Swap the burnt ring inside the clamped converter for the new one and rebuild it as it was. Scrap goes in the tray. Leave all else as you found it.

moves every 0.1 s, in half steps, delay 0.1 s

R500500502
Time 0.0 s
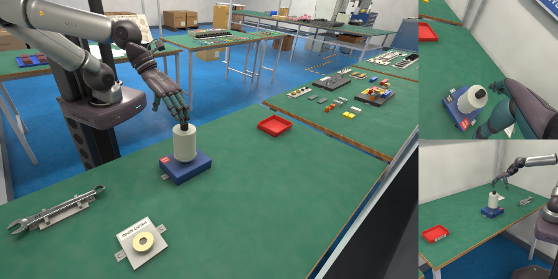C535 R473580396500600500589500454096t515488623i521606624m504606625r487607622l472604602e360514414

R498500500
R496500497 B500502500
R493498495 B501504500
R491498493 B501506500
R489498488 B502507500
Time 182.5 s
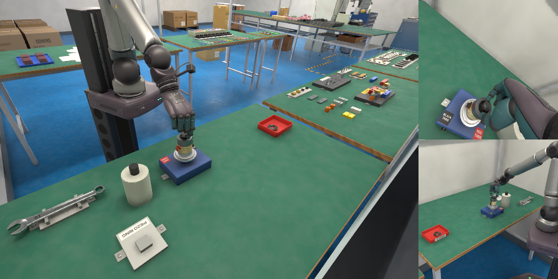C535 R484597395499600500566500425016t515525624i515569625m506543574r490540566l479539560e415494466

R498498500500412498500
R498496500500396498500
R498494500501380496500
R498494500500368498500
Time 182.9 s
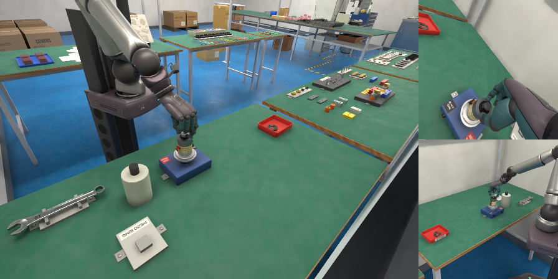C535 R484597395499600500593501464016t515525624i515569625m506543574r490540566l479539560e398501450

R498498498500360498500
R498500498500356500500
R498502500500356500500
R498504502500358502500
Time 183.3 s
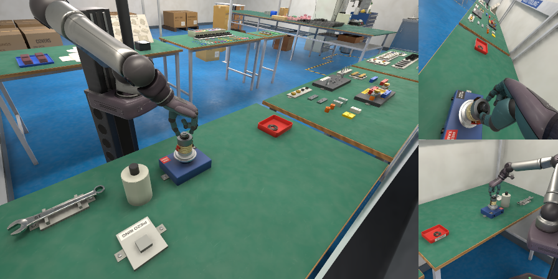C535 R484596395501600499591500542016t515525624i515569625m506543574r490540566l479539560e389521426

R497504504502378502500
R499502504502406502500
R499502504500442502500
R499500504
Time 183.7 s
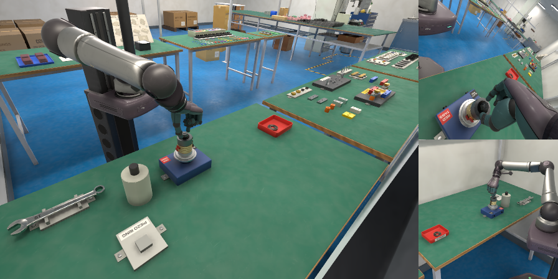C535 R484597394501600500540499592016t515525624i515569625m506543574r490540566l479539560e401535412

hold
R500500502500498502500
R500500502
hold
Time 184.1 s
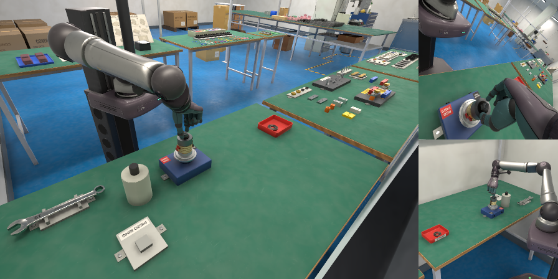C535 R484597395501600500528500596016t515525624i515569625m506543574r490540566l479539560e404536411

Rt500504500i500495500
R498498502500496500500
R498498502500494500500t500504500i500495500
Rt500503500i500495500
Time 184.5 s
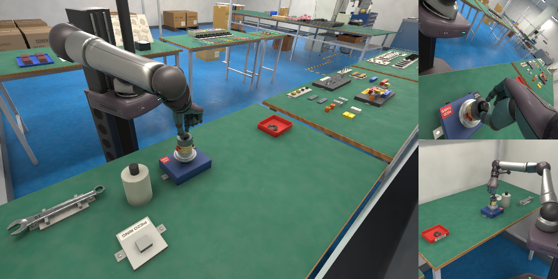C535 R484597395500600500528499596012t515528624i515566625m506543574r490540566l479539560e404536411

R500498502500510500500t500503500i501495500
R500498502500536500500t500503500i501495500
R498500502498568500500t500499500i500498499e442472524
R498500502500604500500t501505499i501493498m500500499r500500499l500500499
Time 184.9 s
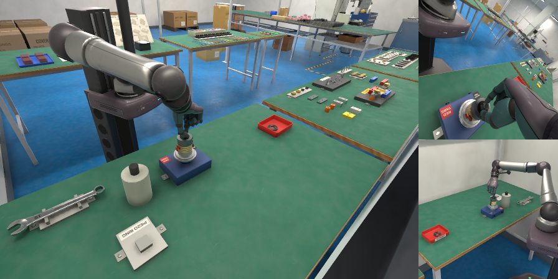C535 R484597395500600501532499595007t515531624i516562626m506543574r490540566l479539560e403535411

R498498502500628500500t502512496i502487495m500500497r500500497l501500497
R498498502500642500500t502517495i503482494
R498498502500648500500m500500497r500500497l501501497
R498498502500650498500m500500497r500500497l501501497
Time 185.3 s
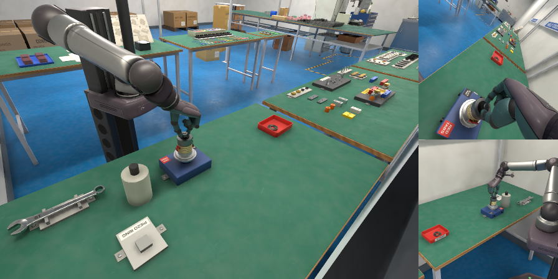C535 R484597395499600500584500554006t515532624i516561625m506543572r490540564l479539557e390524422

R498500502498642498500m500500497r500500497
R498500502498624498500t503516495m500500497r500500497l500500498
R498500502498606500500m500500497r500500497l500500498
R498500502498594500500
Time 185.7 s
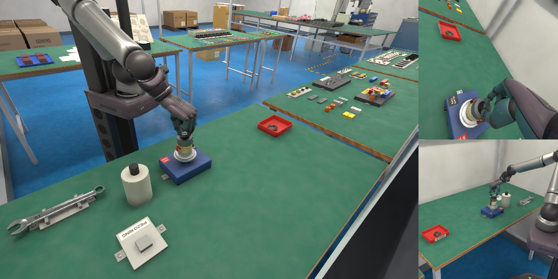C535 R484597395499600500597501475006t514532624i516560625m507544568r490540560l479540554e395504445

R497498504498582500500m500500497r500501498l500501498
R497498504498570500500
R497498504498564500500
R497498504500562500500t504516495m500501498r499501499l500501499
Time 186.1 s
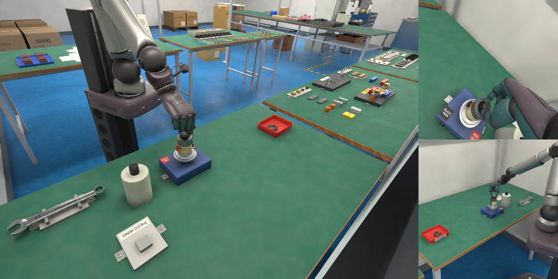C535 R484597395500600500572500431005t514532624i516560625m507544565r491541558l479540552e412495463

R497498504500562500500e547496541
R497498504500568500500
R498498502498574500500t504515495r500501499
R500498502498578502500
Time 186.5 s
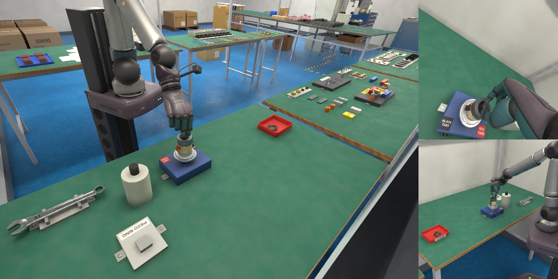C535 R484597395500600501542501409006t515532624i516561626m507545563r490542557l478541551e420493471

R500498502498590502500
R500498502500612502500
R500498500500632502500e582528461
R500498500500644502500
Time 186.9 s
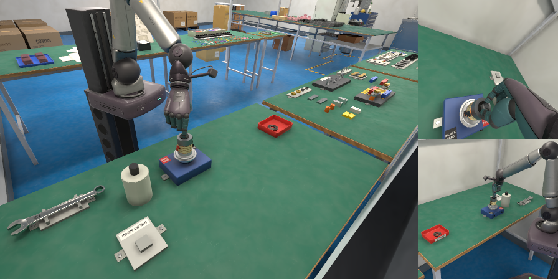C535 R484597395500600501491501400006t516532624i516561626m507545563r490542556l478541551e429495471

R500500502500648502500
R500498502500648502500
R502500502500648502500
R502500502502648502500e579566428
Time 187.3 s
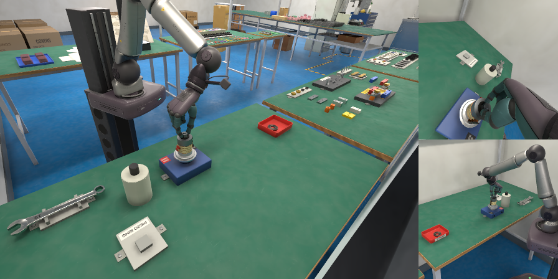C535 R484597395501600500419501441006t516531624i516560626m507545563r490542556l478541551e444502462

R500498502502634502500
R500498502502608500500
R500498500502574500500
R500498500502540500500
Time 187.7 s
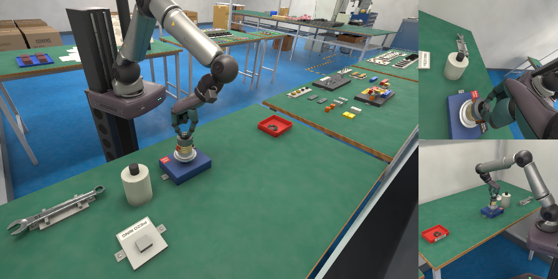C535 R484597395500600500401500516006t516532624i516560626m507545563r490542556l478541551e455511452

hold
hold
hold
Rt503515495i502485494r500501499
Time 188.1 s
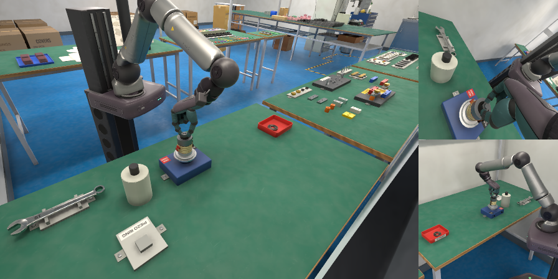C535 R484597395500600500406500533006t516532624i516560626m507545563r490542556l478541551e457514449

Rt502507498i501492498
Rt500499500i500501500r500499500
R500498500500498500500t500497500i500502500r500499500
R498498502500494500500t500495500i500504500
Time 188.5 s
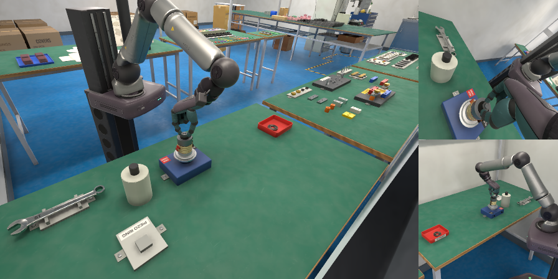C535 R484597395500600501406500533008t516531624i516562626m507545563r490542556l478541551e457514449

R498500502500472500500t500494500i500506499m500500502r500499502l500499501
R498500502500446500500t500497500i499506499m500499507r500499506l500499503
R498498502500408500500i499503500m500499509r500499506l501497504
R500498502498378500500r500499503l501499505e450448554
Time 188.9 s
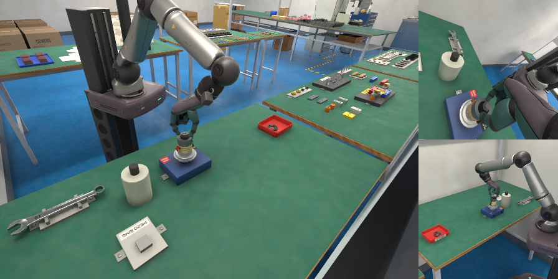C535 R484597395500600501401500514016t515526624i516569625m507544567r490541560l478540553e456512451

R500498502498360500500m500500505r500500502
R500498502498352500500r500500502l500500502
R500498502500350500500l500500502
R500498502500350500500r500500502
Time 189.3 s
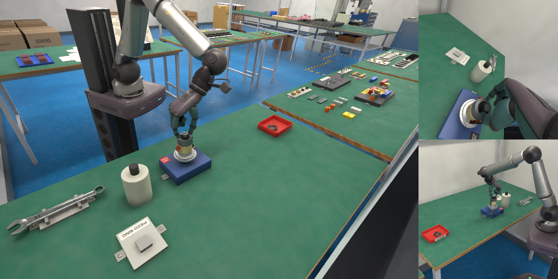C535 R484597394500600500422500438015t516526624i515569626m507543574r490541563l479539557e446503461

R497498504500350500500r500500502l500500502
R497498504498356500500
R497498504498378500500r500500501
R498498502498402498500
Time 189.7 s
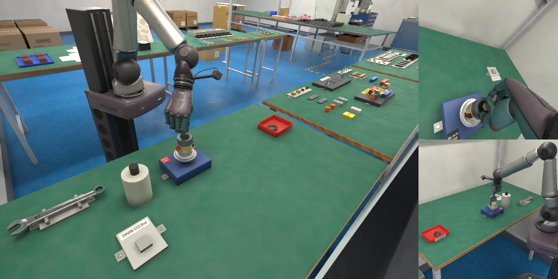C535 R484597395499600501497501400015t516526624i515569626m507543574r490540565l479539559e430495470

R498498500498420498500r500500501
R496498499498428498500
R496498499498432498500
R496498497498436500500
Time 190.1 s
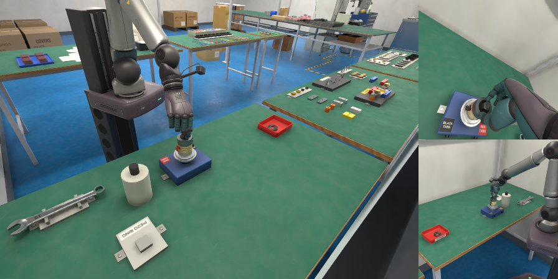C535 R484597395499600500544501410015t516526624i515569626m507543574r490540566l479539559e422493472

R498498498500438500500e442508450
R498498498500438500500
R498498498500436498500
R498498500500422498500
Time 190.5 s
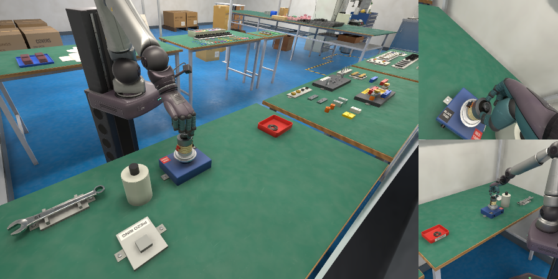C535 R484597395499600500573501432015t516526624i515569626m507543574r490540566l479539559e413494465

R498496500500404498500
R498494500500386498500
R498494498500372498500
R498496498500360498500
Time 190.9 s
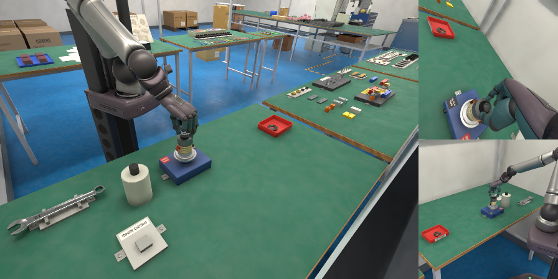C535 R484597395499600500596501473015t516526624i515569626m507543574r490540566l479539559e396503447

R498500500500354498500
R496502499500350500500
R498504502500350500500
R498504502500350502500
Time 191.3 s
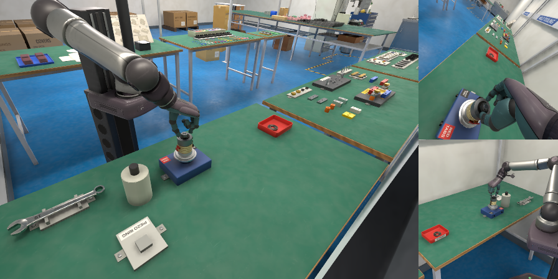C535 R484596395501600500578500563015t516526624i515569626m507543574r490540566l479539559e391523423

R500504502500350502500
R500502502499360504500
R499500504499384504500e601544472
R499500504499418504500
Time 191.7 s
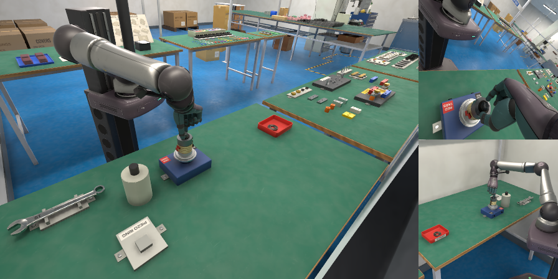C535 R484597394502600500504500600015t516526624i515569626m507543574r490540566l479539559e407537410

R499500504499454504500
hold
hold
hold
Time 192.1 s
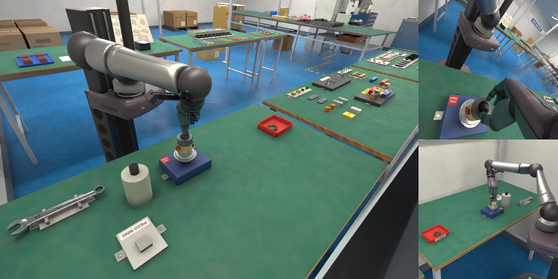C535 R484597395501600501477499597015t516526624i515569626m507543574r490540566l479539559e416540409

R500498502498488500500t500502501i500496500
R498498502500478500500t500503501i500494500e520494505
R500498502500478500500t499504501i500494500
R498500502500492500500t499505500i500494500e515484508
